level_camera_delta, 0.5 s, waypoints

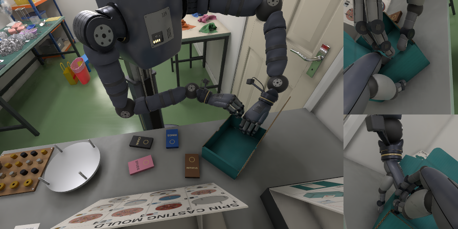R 242 540 512, 60 74 -32, 65 -68 -34, 8, tips 15 38 123, 21 61 125, 4 61 126, -12 62 122, -27 64 110. L 290 613 485, -4 100 -5, 77 6 63, 5, tips 15 -50 121, 21 -71 125, 4 -69 124, -12 -68 120, -27 -70 109. Base. Camera 634, -6 71 70, 100 9 0

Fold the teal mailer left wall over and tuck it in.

R494524497500500501511t499488503i500500500l500500500 L500501500500500500495t502483492i500518495m500506498r500502499l500501500 B500500500
